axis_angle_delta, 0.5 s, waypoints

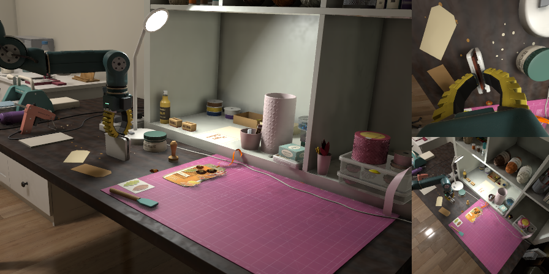R 153 218 815, 0 0 -100, -10 100 0, 16. Base. Camera 1228 -524 1197, -65 70 -28, 72 69 4

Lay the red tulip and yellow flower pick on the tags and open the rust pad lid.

position: -0.1 -0.5 -0.7; rotation: -0.99 0.11 0.01 0.7; gripper: 3.1
base: 0.0 0.0 0.0
